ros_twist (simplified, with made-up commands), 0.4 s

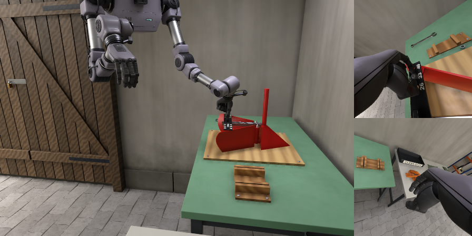R 474 -290 395, 0 0 -100, 100 0 0, 27, tips 15 26 125, 22 68 126, 5 68 125, -13 68 121, -33 69 109. L 394 344 127, 0 0 -100, 81 -58 0, 6, tips 16 -31 109, 22 -61 110, 5 -43 74, -11 -40 66, -27 -38 59. Base. Camera 1238 -679 516, -75 59 -29, 62 78 -3

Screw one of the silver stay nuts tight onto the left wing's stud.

right_twist: {linear: {x: 0.000, y: 0.000, z: 0.000}, angular: {x: 0.00, y: 0.00, z: 0.00}}
right_gripper: {position: 0.027}
right_thumb: {thumb_x: 0.000, thumb_y: 0.000, thumb_z: 0.000}
right_index: {index_x: 0.000, index_y: 0.000, index_z: 0.000}
right_middle: {middle_x: 0.000, middle_y: 0.000, middle_z: 0.000}
right_ring: {ring_x: 0.000, ring_y: 0.000, ring_z: 0.000}
right_little: {little_x: 0.000, little_y: 0.000, little_z: 0.000}
left_twist: {linear: {x: -0.001, y: 0.008, z: -0.001}, angular: {x: -0.01, y: -0.01, z: -1.55}}
left_gripper: {position: 0.000}
left_thumb: {thumb_x: 0.003, thumb_y: -0.009, thumb_z: -0.007}
left_index: {index_x: -0.001, index_y: 0.016, index_z: -0.009}
left_middle: {middle_x: 0.000, middle_y: 0.000, middle_z: -0.005}
left_ring: {ring_x: 0.001, ring_y: 0.001, ring_z: -0.005}
left_little: {little_x: 0.000, little_y: 0.000, little_z: 0.000}
cmd_vel: {linear: {x: 0.000, y: 0.000}, angular: {z: 0.000}}
